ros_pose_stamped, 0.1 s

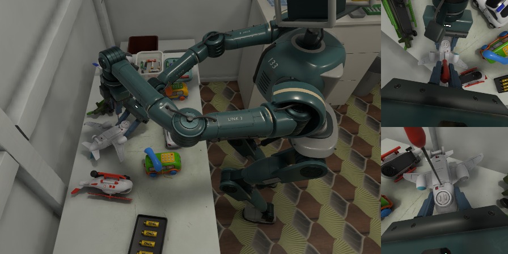R 622 231 793, 47 70 -54, 86 -51 8, 46. L 613 240 928, 14 5 -99, -78 62 -8, 17. Base. Camera 216 783 1614, 15 -60 -79, -97 -24 0
right_pose: {position: {x: 0.6222, y: 0.2306, z: 0.7927}, orientation: {x: -0.752, y: -0.452, z: -0.434, w: 0.206}}
right_gripper: {position: 0.0462}
left_pose: {position: {x: 0.6127, y: 0.2396, z: 0.9277}, orientation: {x: -0.435, y: 0.897, z: -0.008, w: 0.075}}
left_gripper: {position: 0.0166}
base: {forward: 0.0000, left: 0.0000, turn_left: 0.000}

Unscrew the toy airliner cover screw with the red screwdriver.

right_pose: {position: {x: 0.6226, y: 0.2301, z: 0.7950}, orientation: {x: -0.750, y: -0.451, z: -0.438, w: 0.207}}
right_gripper: {position: 0.0368}
left_pose: {position: {x: 0.6114, y: 0.2406, z: 0.9247}, orientation: {x: -0.641, y: 0.764, z: -0.023, w: 0.072}}
left_gripper: {position: 0.0083}
base: {forward: 0.0000, left: 0.0001, turn_left: 0.000}
